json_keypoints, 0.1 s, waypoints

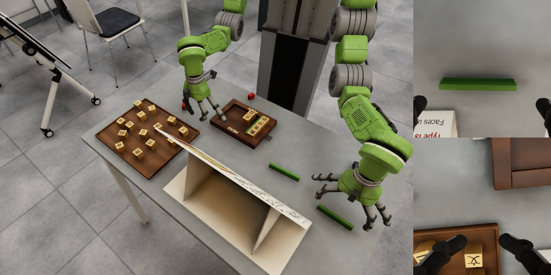R 424 -148 75, -1 2 -100, 22 97 1, 126, tips 18 -99 131, 18 104 128, -18 25 147, -18 -24 147. L 529 390 61, 0 0 -100, 19 98 0, 126, tips 18 99 131, 18 -103 128, -18 -67 146, -18 68 147. Base. Camera 986 283 782, -51 -38 -77, -53 85 -6
{"right": {"points": [425.7, -150.1, 194.5, 407.8, -219.4, 73.6, 440.3, -76.9, 75.5], "thumb": [18.4, -99.5, 130.9], "index": [18.4, 104.0, 127.7], "middle": [-18.4, 25.1, 147.0], "ring": [-18.4, -24.2, 146.6]}, "left": {"points": [528.6, 390.2, 181.1, 542.4, 461.7, 60.9, 514.7, 318.2, 61.3], "thumb": [18.4, 98.7, 130.9], "index": [18.4, -103.5, 128.2], "middle": [-18.4, -67.4, 146.5], "ring": [-18.4, 67.5, 146.7]}, "base": [0.0, 0.0, 0.000]}

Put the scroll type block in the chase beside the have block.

{"right": {"points": [460.1, -197.0, 193.7, 444.1, -268.1, 73.6, 473.5, -125.0, 73.8], "thumb": [18.4, -98.7, 131.8], "index": [18.4, 103.8, 127.9], "middle": [-18.4, 24.7, 147.0], "ring": [-18.4, -24.4, 146.5]}, "left": {"points": [529.5, 389.6, 181.1, 543.3, 461.4, 61.2, 514.6, 318.2, 61.0], "thumb": [18.4, 98.9, 131.2], "index": [18.4, -103.2, 128.3], "ring": [-18.4, 68.0, 146.3]}, "base": [0.1, -0.1, -0.001]}
